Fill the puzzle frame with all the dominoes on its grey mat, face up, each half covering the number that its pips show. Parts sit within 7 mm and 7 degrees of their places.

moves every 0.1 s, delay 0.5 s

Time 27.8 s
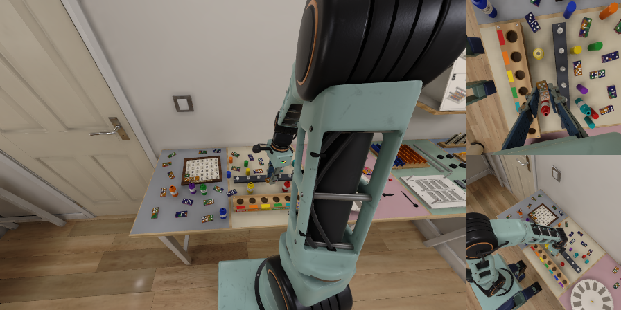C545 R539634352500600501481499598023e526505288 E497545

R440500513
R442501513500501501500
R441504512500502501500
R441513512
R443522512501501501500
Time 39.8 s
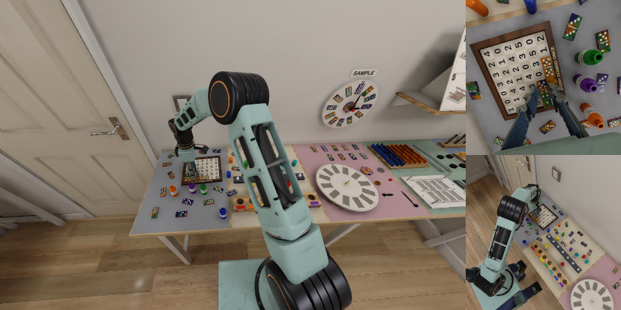C545 R450653371500600499513499401028e502533322 E497545

R518471504500503500500
R532472507500506500500
R544475510500509500500
R551484512499510500500
R553493513499510500500
R554499513500510500500
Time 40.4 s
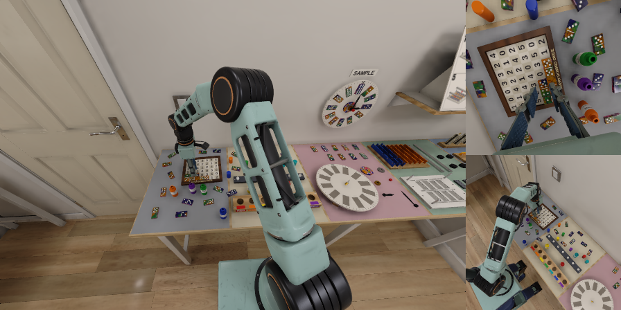C545 R453645372500600499512500401031e506528319 E497545

R554501512500510499500
R552507511500510499500
R546514511500509500500
R536521509500507500500
R523525505500505499500
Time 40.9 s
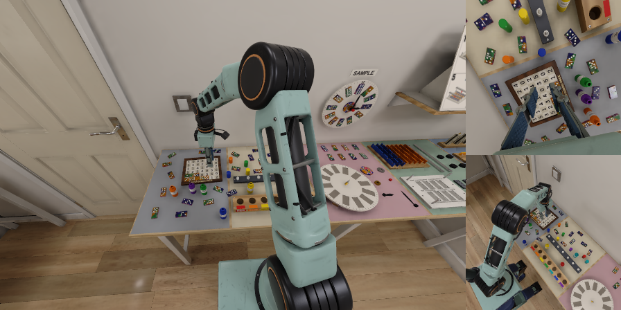C545 R475636378499600499497499400031e517522315 E497545

R511523502
R504517501
R501509501500500500500
R500504500
hold
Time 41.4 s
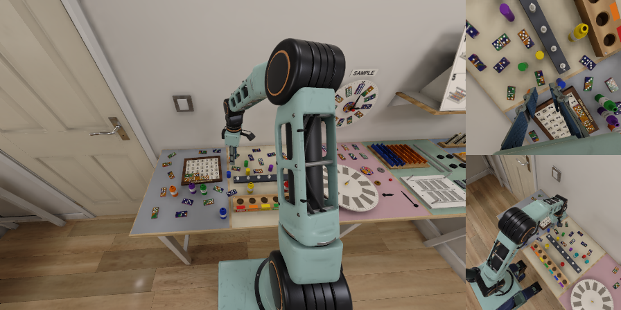C545 R501643384499600500479499402031e527523318 E497545

hold
R499500500
hold
hold
hold
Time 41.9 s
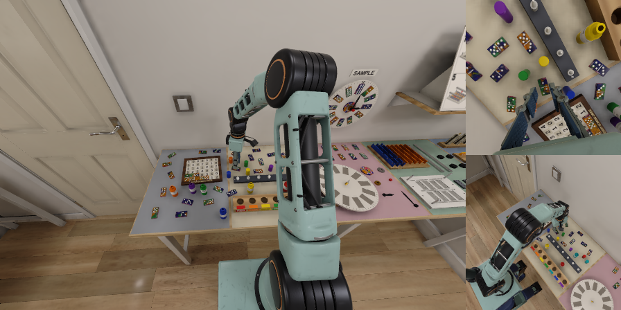C545 R504650384499600499477499403031e528525321 E497545

R500506500
R499511499
R499514499
R499513500
R500508500
R500504500
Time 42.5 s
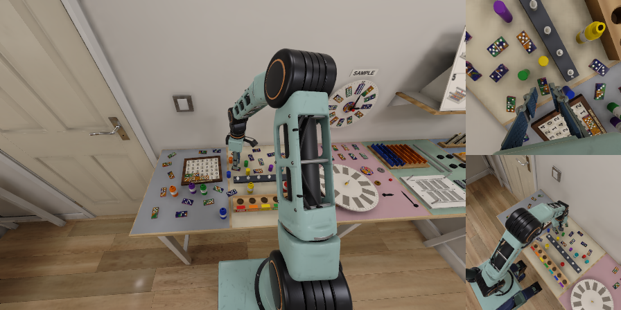C545 R503650385499600500477499403031e528525321 E497545

R500502500
hold
hold
R500500500500500500490
hold
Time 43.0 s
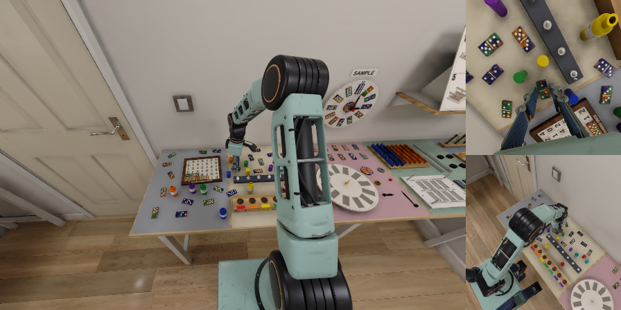C545 R503656384500600499477499403031e527528323 E497545

hold
hold
hold
R500500500500499500497
hold
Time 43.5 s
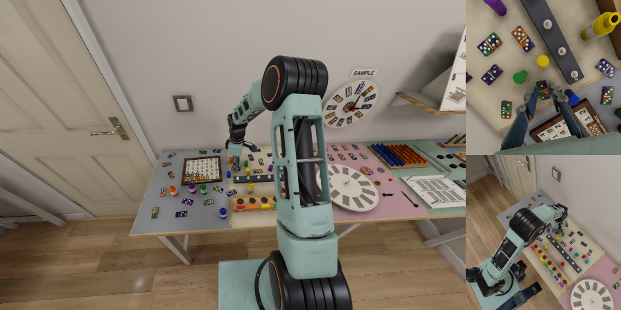C545 R503656384500600499477499403027e527528324 E497545

R500500500500500500500
hold
R500496500
R500489500
R500481500500502500500
R499473499500504500500
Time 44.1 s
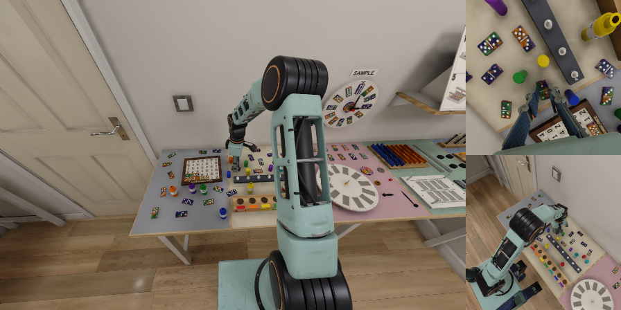C545 R503656384500600499478499402023e527528324 E497545

R496467498500511500500
R492467496500522500500
R488473494500533500500
R485482492500542500500
R484491491499546500500
R483497492499548500500
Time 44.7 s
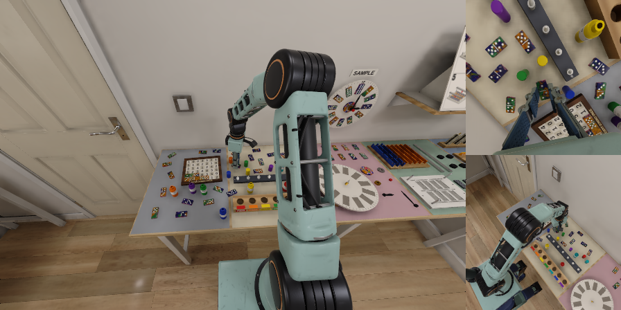C545 R503648384499600500475500403023e527524320 E497545

R483500491500549500500
R483501491500549499500
R483500491500549499500
R483500492500548500500
R483500492500548500500
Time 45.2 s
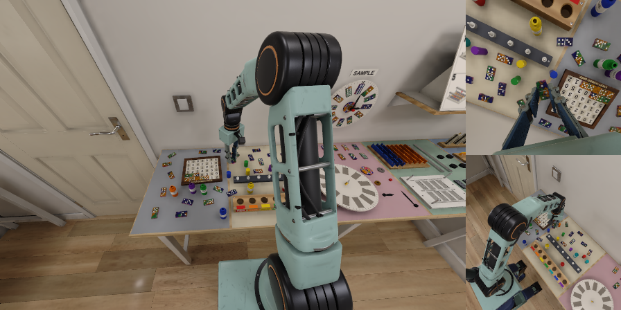C545 R495636380499600500416499445023e519518311 E497545

R483500491500549500500
R483505491500549500500
R483512491500549500500
R484520492500544500500
R486525493500538500500
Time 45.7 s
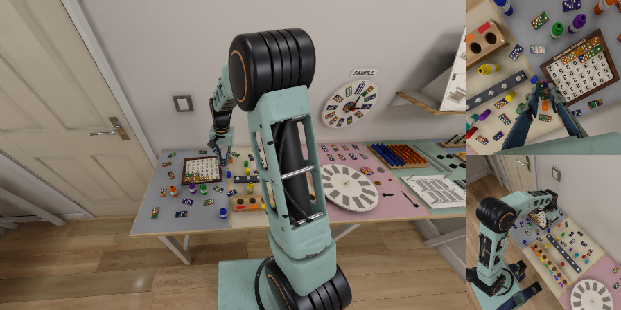C545 R486636375500600501406499534023e509517306 E497545

R491524496501527500500
R495520497500515500500
R498514498500507500500
R499508500
hold
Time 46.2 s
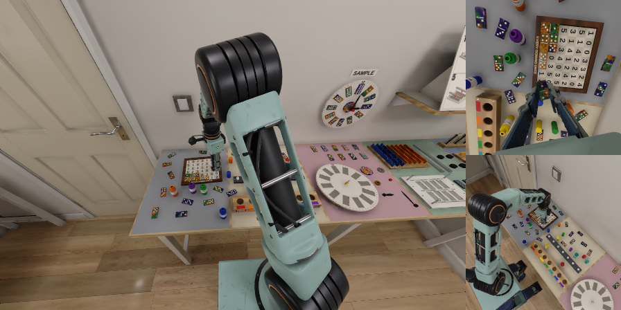C545 R477642371500600500467500594023e498521304 E497545

hold
R500500500
hold
hold
hold
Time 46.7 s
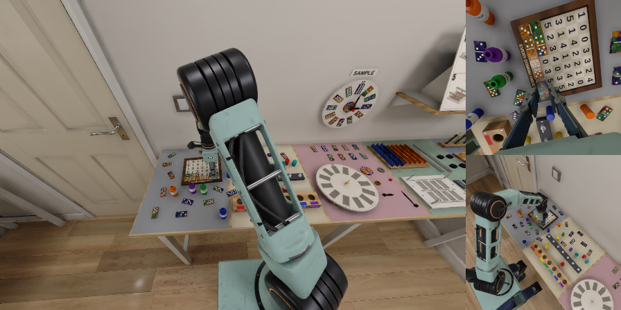C545 R475650370500600501488499599023e494523306 E497545

R501502499
R501504499500501500500
R501506500
R500505500
R500504500
R499503500
R499502499
R498500498
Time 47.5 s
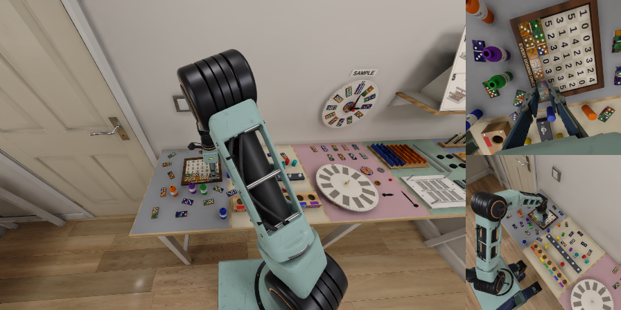C545 R475652370500600501488499599023e494524306 E497545

hold
R500500500500500500506
hold
hold
hold
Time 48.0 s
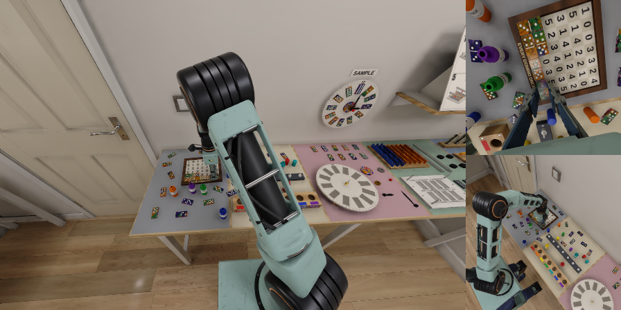C545 R475653369500600501488499599023e493525307 E497545

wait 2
R500493500
R499485500500498500500
R493476500500492500500
R486472501500485500500
R475472503500475500500
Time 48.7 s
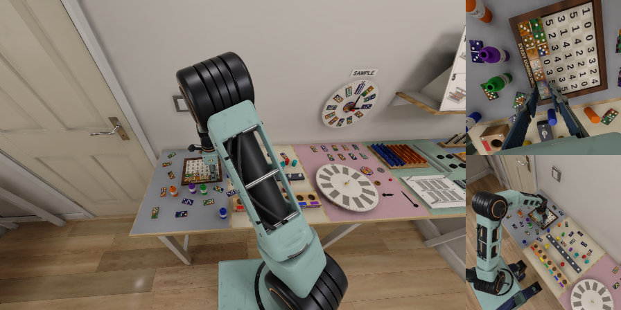C545 R475653369500600501488499599029e493525307 E497545

R467476503500466500500
R462485503500460500500
R459493504500456500500
R458499504500456500500
R458501504500457500500
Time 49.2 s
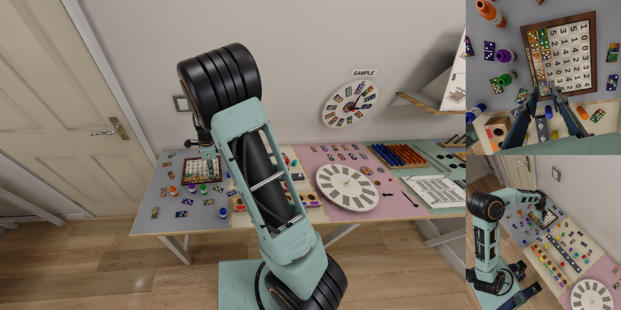C545 R470642369500600501471499596029e496521303 E497545

R458500503500456500500
R458501503499456501500
R459507504499457501500
R460513504500458501500
R465520503501463501500
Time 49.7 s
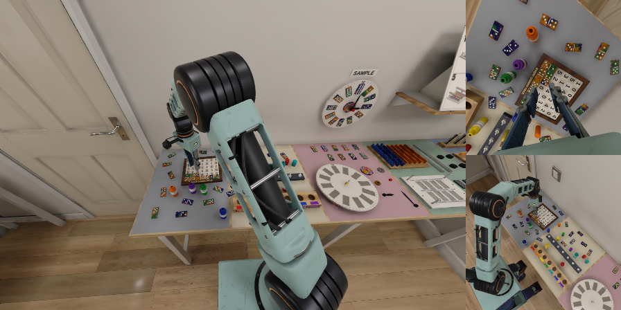C545 R449637371500600501412500547029e491526307 E497545

R473524503501470501500
R482523502500480501500
R490517501500491501500
R497509500
R499504500
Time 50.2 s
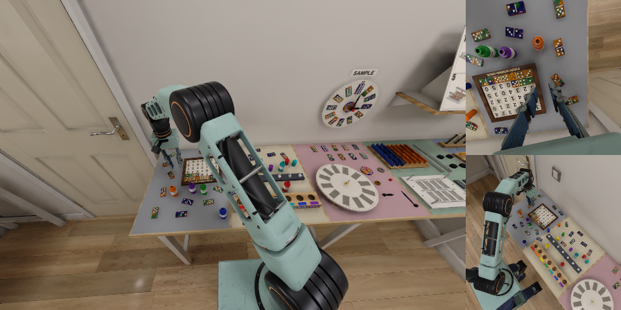C545 R426640372500600500406500467029e483540316 E497545

R500502500500500500500
hold
hold
hold
hold
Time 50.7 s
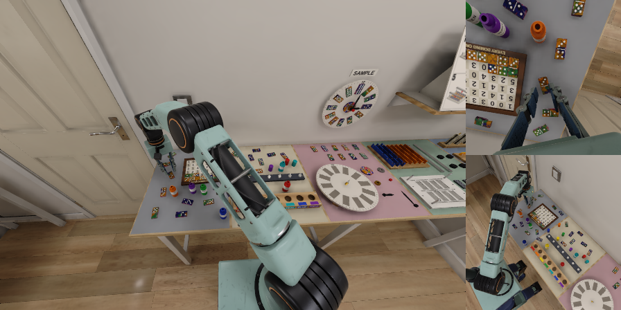C545 R419650373499600500417499444029e480547318 E497545

R499501498500499500500
R498502497500498500500
R498506497500498500500
R499510499
R500512500
R500511500
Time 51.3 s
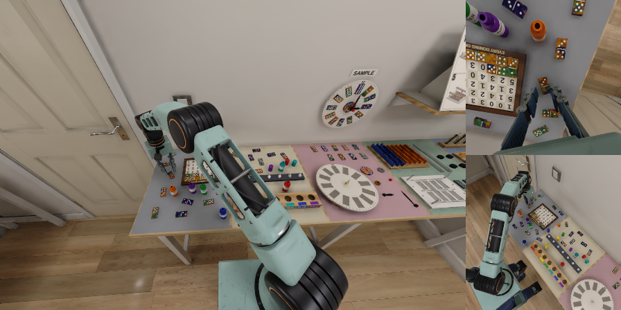C545 R419650373499600500417499444029e480548319 E497545

R500507500
R500504500
hold
hold
R500500500500500500492
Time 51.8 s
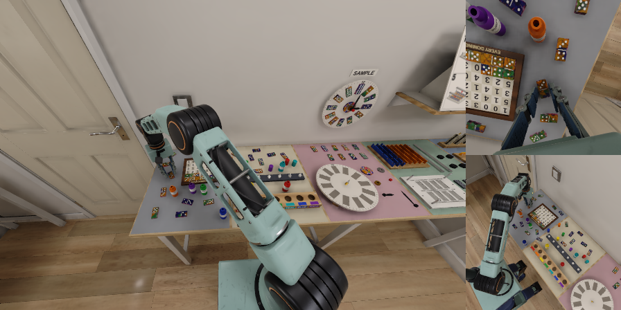C545 R418654372500600500418499442029e479549319 E497545

hold
hold
hold
R500500500500500500497
hold
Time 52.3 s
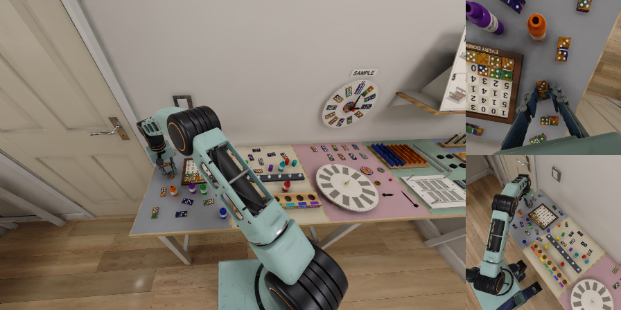C545 R418656372499600500418499442029e479550319 E497545

hold
R500493500
R502485500500498500500
R509476500500493500500
R519471501500487500500
R533470502500477500500
R545473502500468500500
R553482501500463500500
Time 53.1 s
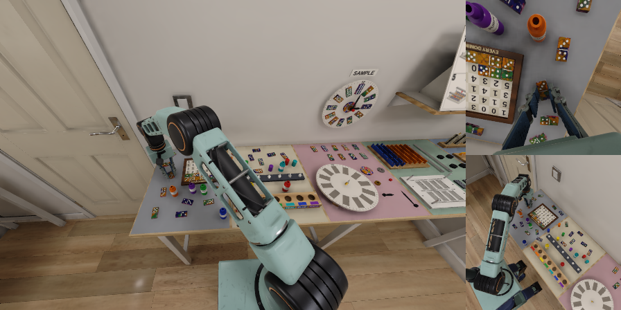C545 R419654372499600500418499442023e480548319 E497545

R556492501499461500500
R553502501499462499500
R549510502500464499500
R537517501500472499500
R523522500499483500500
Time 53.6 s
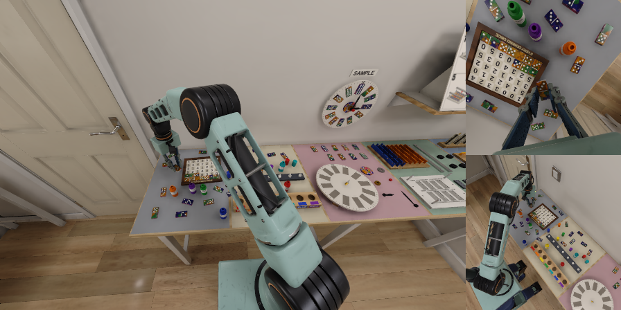C545 R435640373499600500448500414023e496532317 E497545

R512521500499491500500
R505516501
R501509500
R499505500
hold
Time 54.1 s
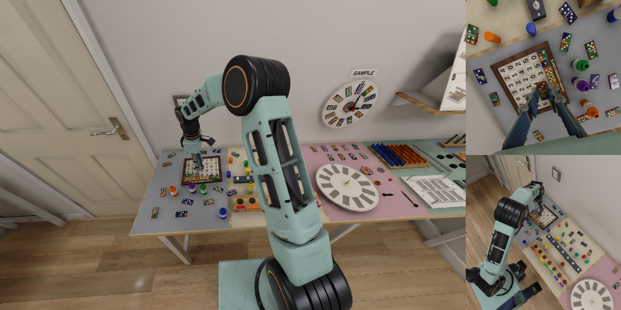C545 R460644374499600500508500400023e511527320 E497545

hold
hold
hold
hold
R501501500500499500500
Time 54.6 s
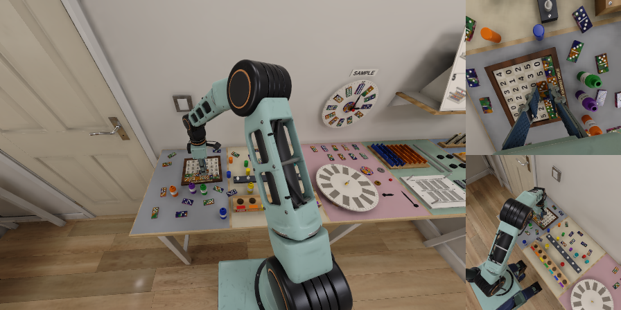C545 R462651374499600499512499401023e511529322 E497545

R502503500
R501504499
R500504499
R500503500
R500503500
R499502499
hold
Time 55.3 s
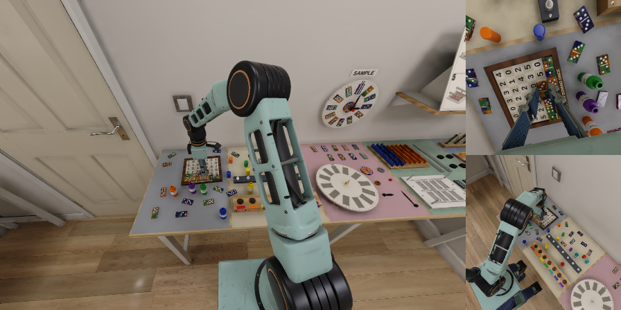C545 R463652374499600499513499401023e511530322 E497545

R499500499
R500499499500500500505
hold
R500500500
hold
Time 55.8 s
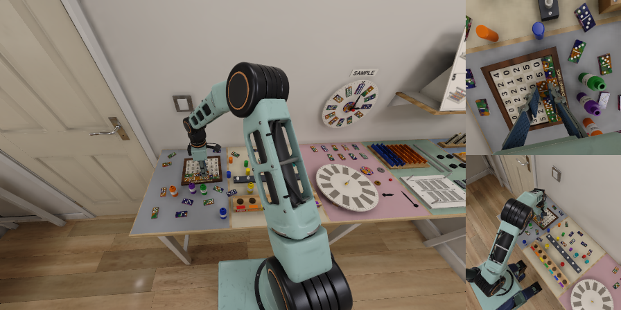C545 R462653373499600499513499401023e511530322 E497545

hold
hold
R500493500
R502485500500500500503
R510475501
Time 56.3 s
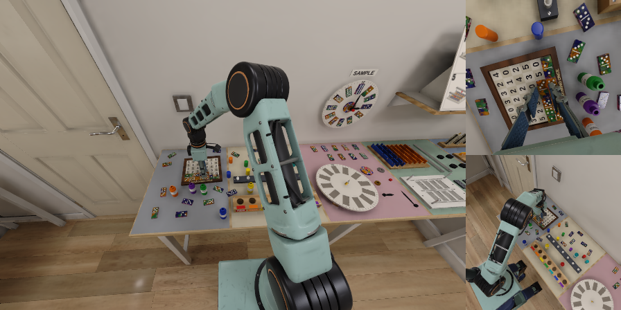C545 R462653373499600499513499401028e511530322 E497545

R520470502
R534468504e519480483
R546471504500499500500
R554480505
R558489506
R560495506
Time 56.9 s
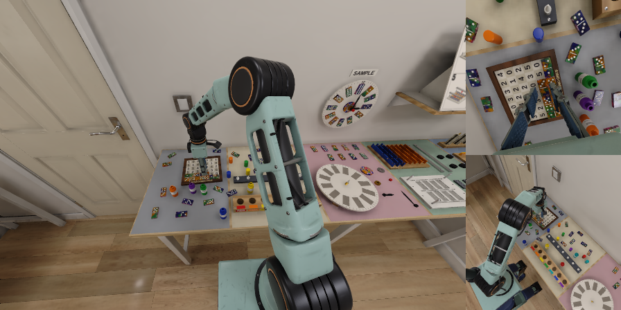C545 R465645373499600499513499401031e515525318 E497545

R559498505499499499500
R557500505
R558501506
R557501505
R551503505
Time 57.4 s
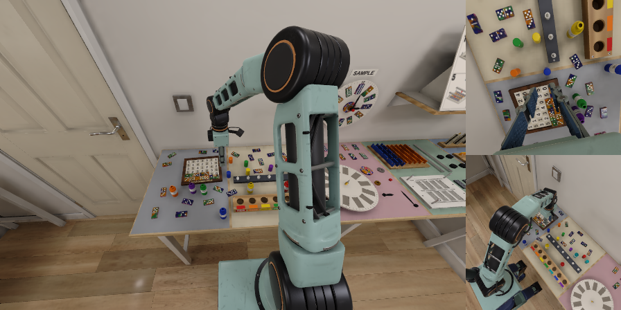C545 R489634376499600500514500401031e526517311 E497545

R537512504
R524521502
R513527501
R504528501
R499524500
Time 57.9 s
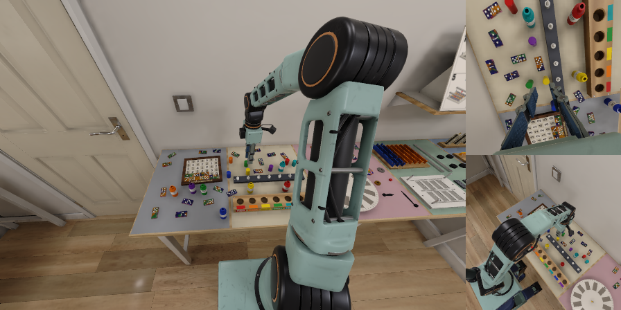C545 R524633379499600499515499401031e541516308 E497545

R499518500
R500510500
R500505500
hold
hold
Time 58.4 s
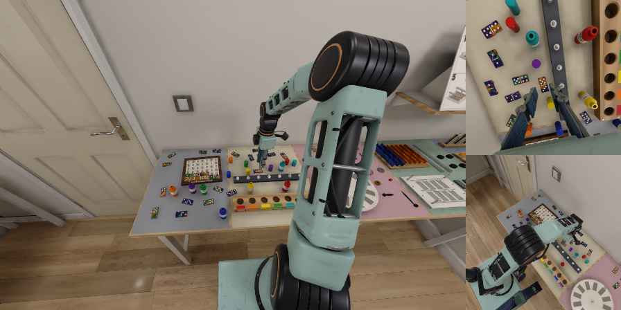C545 R533646381500600499515499401031e544521315 E497545

R500500500
hold
hold
R500506499
R500511499
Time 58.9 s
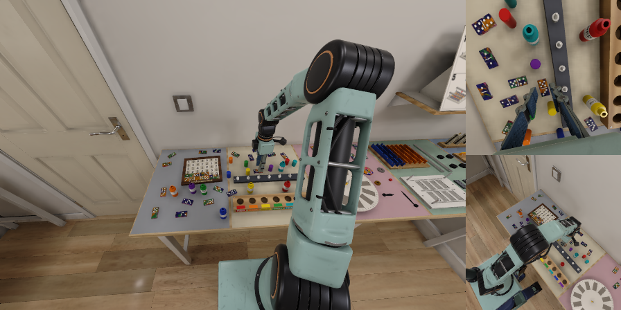C545 R533650381500600499515499401031e544522316 E497545

R500513500
R500512500
R500508500
R500504501
hold
R500501500
R500500500500500500490
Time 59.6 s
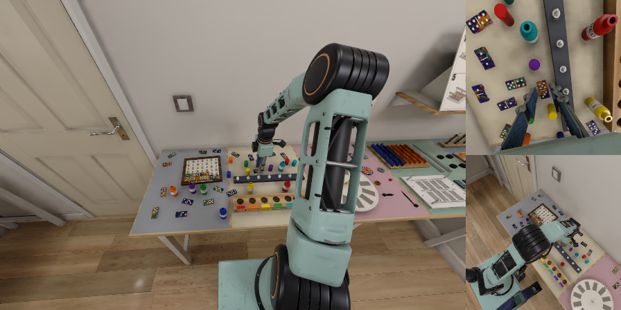C545 R533654380500600499515499401031e544524319 E497545

hold
R500500500
hold
R500500499500500500497
hold
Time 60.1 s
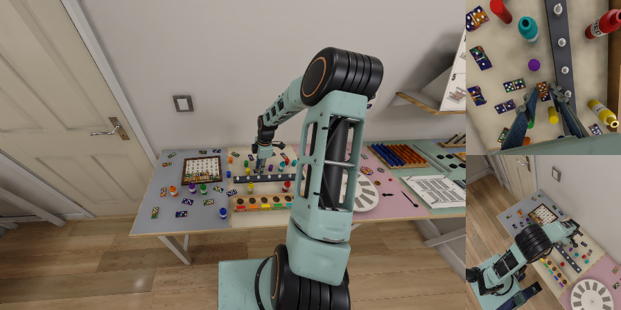C545 R533656380500600499515499401031e544525319 E497545

R500500500
hold
hold
R500493500
R500485500
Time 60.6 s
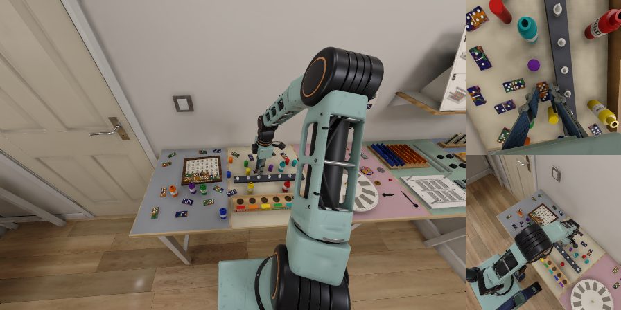C545 R533656380500600499515499401023e544525319 E497545

R500475500
R500468500
R500464500
R498464500500501500500
R490471500500505500500
R480479500500510500500
R465488500500517500500
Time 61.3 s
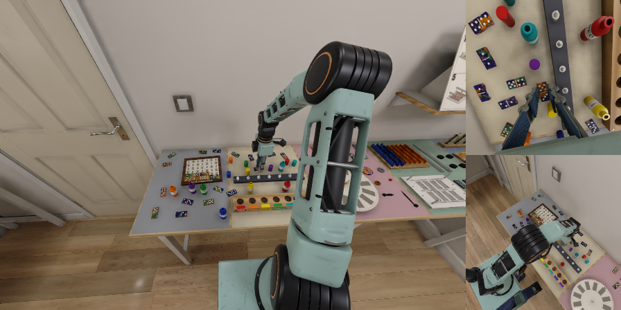C545 R533648380500600499515499401023e544520314 E497545

R453496500500523500500
R444500500499527500500
R440501500499529500500
R439500500500529500500
R440500499501529500500
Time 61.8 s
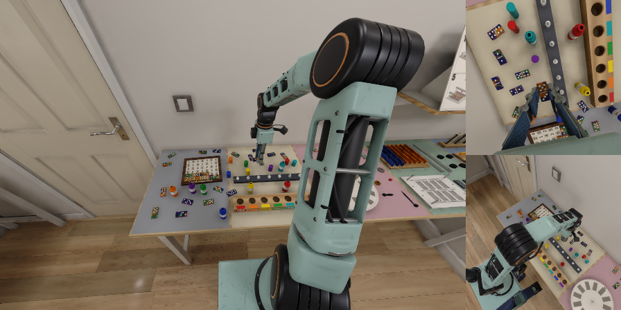C545 R527632380500600500503500400023e539515308 E497545

R439501499501530501500
R439501500500530501500
R441502500500530500500
R439505500500530500500
R440515499501530501500
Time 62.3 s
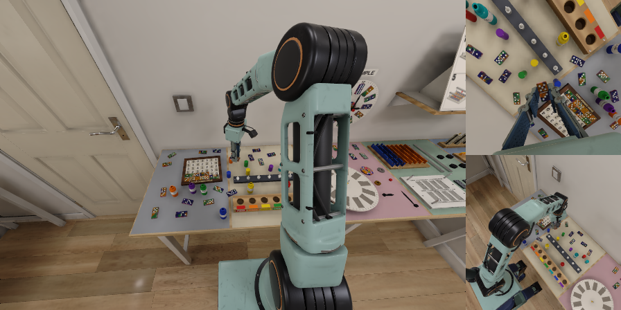C545 R495632380500600499453499412023e523517311 E497545

R443524500501529501500
R450529500500525500500
R460531500500520501500
R474526500501513501500
R489517500501506501500
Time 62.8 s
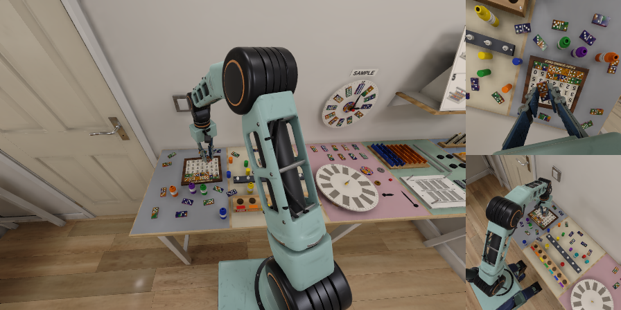C545 R462634379500600500413500451023e503526315 E497545

R497510500
R500505500
R500502500
hold
R500500500500501500500
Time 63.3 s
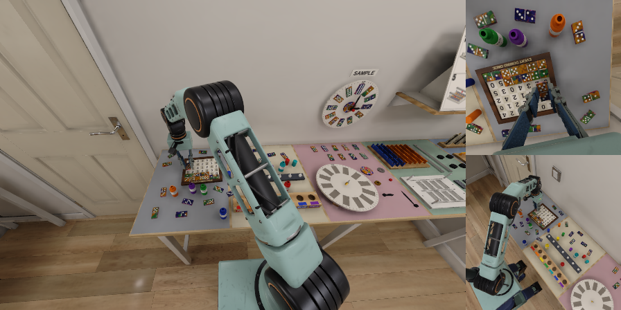C545 R440648379500600500401500486023e489538318 E497545

hold
hold
R500502500
R500504500
R500505500
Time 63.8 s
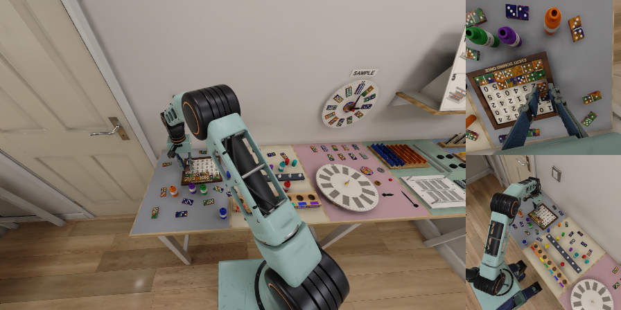C545 R440650379499600500401499487023e489539319 E497545

R500505500
R500504500
R500503499
R499502499
R498501498
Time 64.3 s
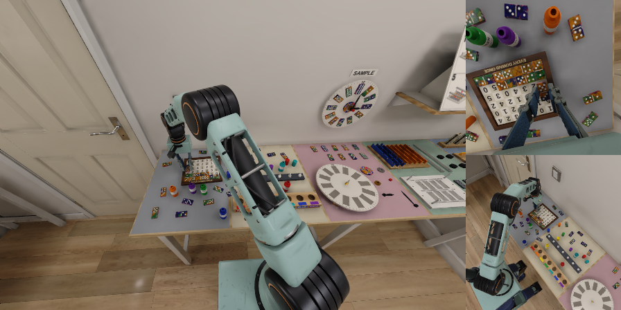C545 R440652379499600500401499488023e489540319 E497545

hold
R500500500500500500506
hold
R500500500
hold
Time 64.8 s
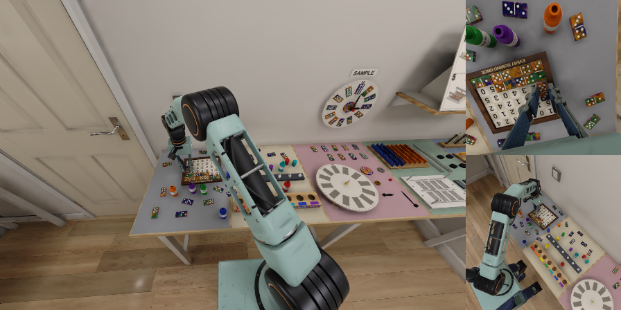C545 R439653379499600500401499488023e488540319 E497545

hold
hold
hold
hold
R500493500
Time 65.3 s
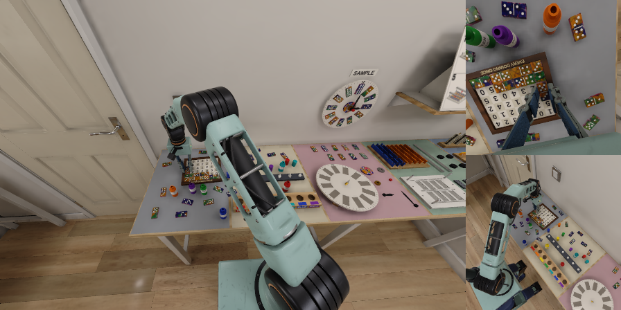C545 R439653378499600500401499488023e488540319 E497545

R501485498500498500500
R502475491500492500500
R504470481500485500500
R506468468500474500500
R509471456500464499500
R510480448500458499500
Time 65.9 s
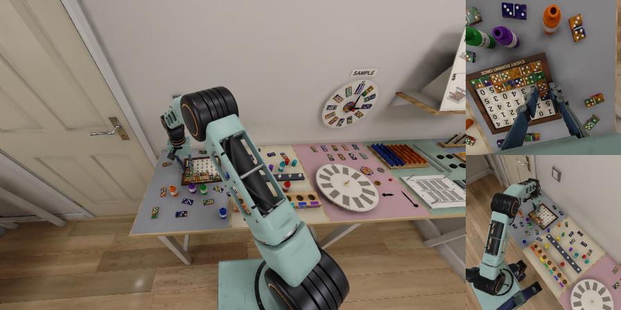C545 R439651378499600500401499488029e489538318 E497545

R511490445499456499500
R511496446499456499500
R510499451499460500500
R508506463499470500500
R505514476499480499500
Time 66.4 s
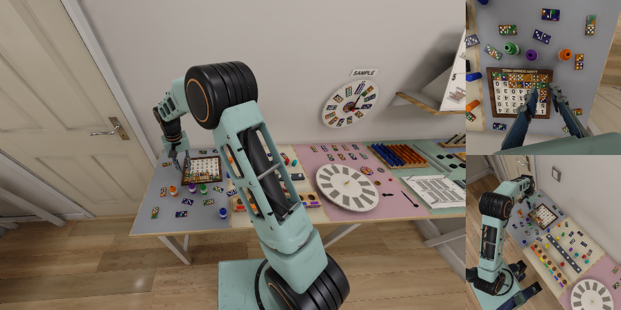C545 R443636362499600501417500445029e499521306 E497545

R501522488499490499500
R500525496499497500500
R500522499
R500517500
R500510500
